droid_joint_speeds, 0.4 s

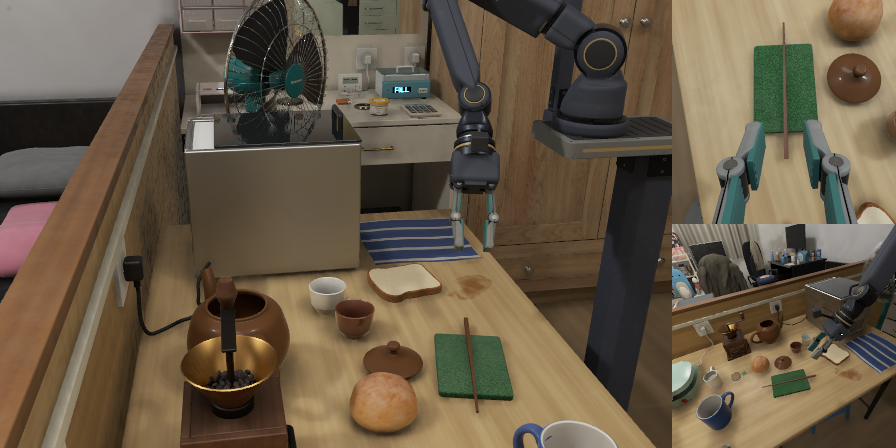R joints 29 59 55 137 25 -17 82, 404 236 156, 17 62 -77, 97 -25 0, 30. Camera 761 1134 582, -15 -91 -39, -99 16 0

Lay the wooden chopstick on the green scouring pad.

[0.05, -0.15, 0.07, 0.04, 0.07, 0.09, 0.03, 0.69]
